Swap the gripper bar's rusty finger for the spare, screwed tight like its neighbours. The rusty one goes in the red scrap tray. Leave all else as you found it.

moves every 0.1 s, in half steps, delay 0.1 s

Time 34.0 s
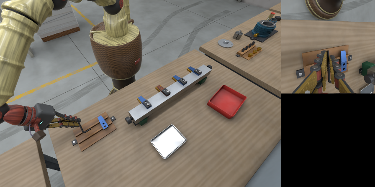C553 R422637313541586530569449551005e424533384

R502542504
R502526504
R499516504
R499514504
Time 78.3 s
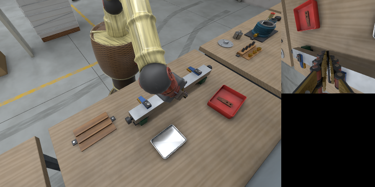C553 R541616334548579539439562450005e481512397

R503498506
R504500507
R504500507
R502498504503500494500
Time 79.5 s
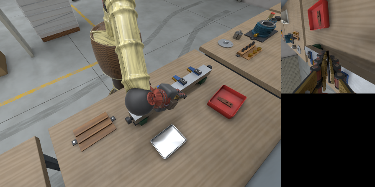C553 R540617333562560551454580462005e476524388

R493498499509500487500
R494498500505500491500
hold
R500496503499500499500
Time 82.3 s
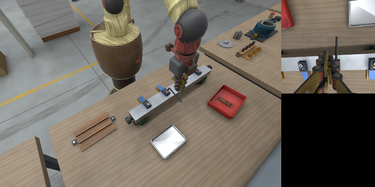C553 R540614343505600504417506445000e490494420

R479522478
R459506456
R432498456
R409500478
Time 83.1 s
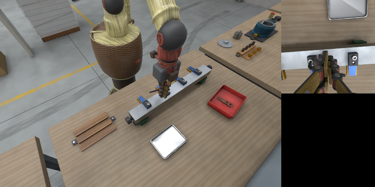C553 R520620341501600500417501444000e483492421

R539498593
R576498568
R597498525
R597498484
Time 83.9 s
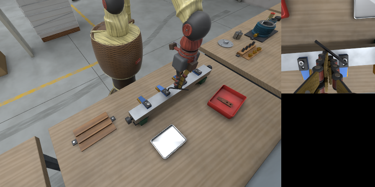C553 R541620349499600500417499444000e493494423

R419494443
R402496482
R406494530
R426496568
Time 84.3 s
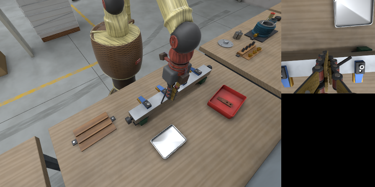C553 R527620336500600501417500444000e487495417

R464496595
R505496603
R551498586
R583498558
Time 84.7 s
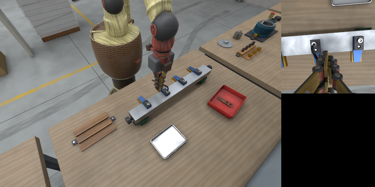C553 R519620353501600499417500444000e481487429

R598500512
R594498470
R567498431
R531498408
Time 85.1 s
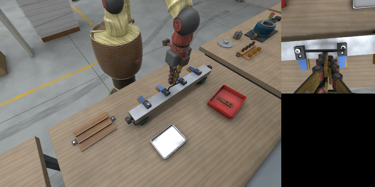C553 R537620357499600500417499444000e490490428

R481496406
R442494419
R412494454
R398496495
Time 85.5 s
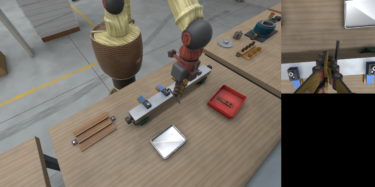C553 R536620338500600501417500444000e491497417

R408496543
R433494577
R478496600
R520496601
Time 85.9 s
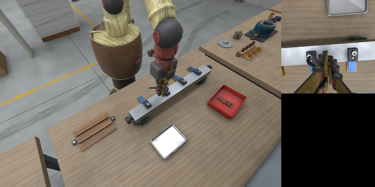C553 R518620344501600500417500444000e482490423

R564498579
R589500545
R598500498
R588500459
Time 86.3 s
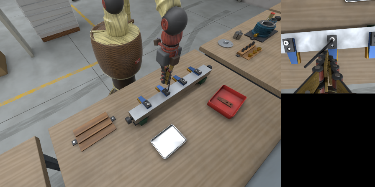C553 R529620360500600499417499444000e486487431

R555498423
R522496409
R502494436
hold
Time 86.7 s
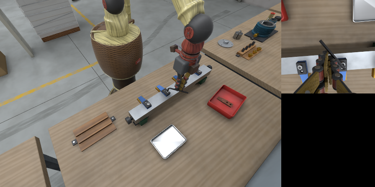C553 R542620346499600500417499444000e494495421

R497494503
hold
hold
hold
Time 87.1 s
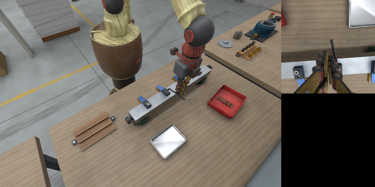C553 R541620343500600500417500444000e494496420

R466498471
R432496450
R404496465
R397496505
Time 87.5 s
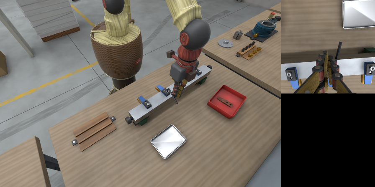C553 R537620339500600500417500444000e491497417

R414496554
R445494588
R491496604
R533496597
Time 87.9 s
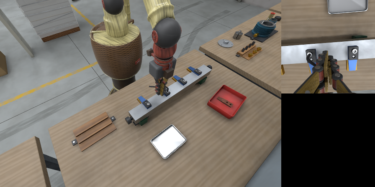C553 R518620345501600500417500444000e482490424

R573498568
R593500532
R596500485
R583498449
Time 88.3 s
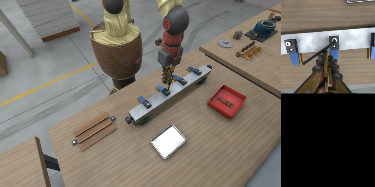C553 R530620360500600499417499444000e486488431

R551496430
R520496431
R497494445
R487496464
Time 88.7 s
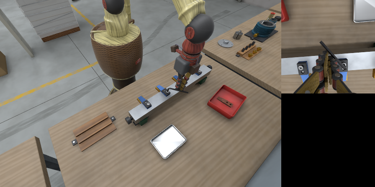C553 R542620347499600500417500444000e494495422

R492496482
R498494493499500499536
R503484506
R503472511
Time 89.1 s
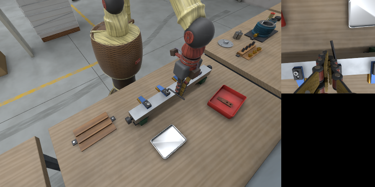C553 R541620342500600501417500444000e494497419

R497452503507498493500
R488442483518496481500
R477456454534494466500
R471482435547492456500
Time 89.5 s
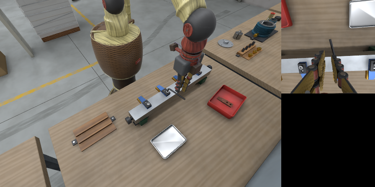C553 R541612342506600506418508443020e490495419

R471500429551492449500
R475504439551492446500
R485512467551492446500
R496522493548492449500
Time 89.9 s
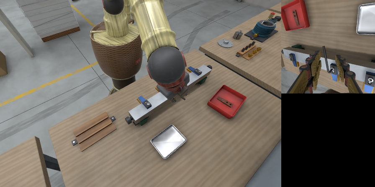C553 R536610329533588535429547448036e481513395

R503524508541492456500
R506520511533494465500
R505512510520496478500
hold
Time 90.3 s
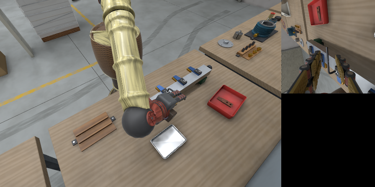C553 R535615327556555562456583466036e476537380

hold
hold
hold
R500500503
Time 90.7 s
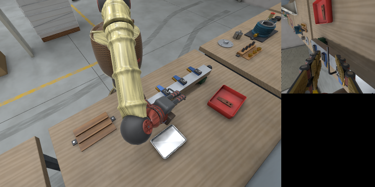C553 R535616327557550565460586469036e476541378

hold
R500498506
hold
hold
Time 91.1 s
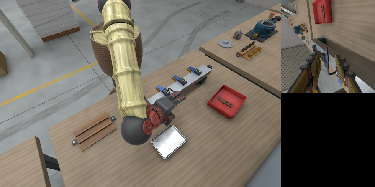C553 R535616327558550565460586469036e476541378

hold
R508504512501496501481
R518510522501494501500
R524514527501492501500
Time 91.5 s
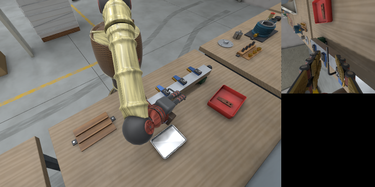C553 R536617328556550566460586469036e477542378

R521510528500494500500
R515510525
R509506519
R505502513
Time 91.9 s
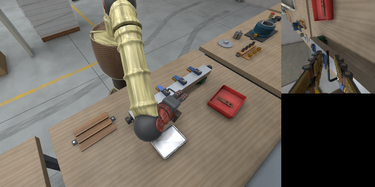C553 R541620333554550568461586468025e480542379

hold
hold
R499496504500500500483
R499496504
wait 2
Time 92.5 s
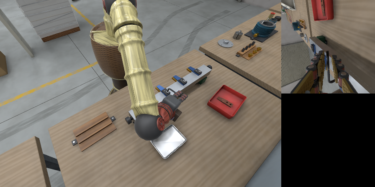C553 R541621334554550568461586468017e481542380

hold
hold
hold
hold
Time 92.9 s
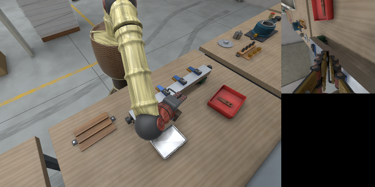C553 R541621334554550568461586468006e481542379

hold
hold
R489492500493514493500
R480486495487528488500
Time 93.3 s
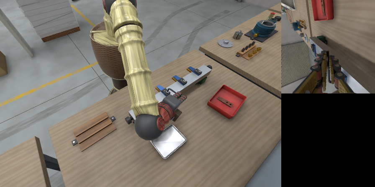C553 R541621334554550568461586468005e481542379

R474486492487536491500
R474492492494536497500
R477496492501534501500
R477498492503534503500
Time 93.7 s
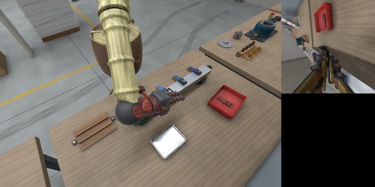C553 R537619332572550549459587471005e472528385

R480498495502528504500
R483496498500522503500
R487498499501512501500
hold
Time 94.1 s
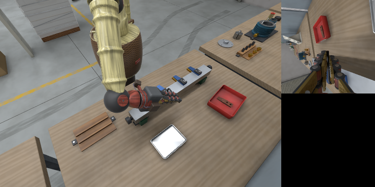C553 R534619331580550533454587480005e467520390

hold
R504496504501488501500
R512496508499476501500
R513490509499478501500
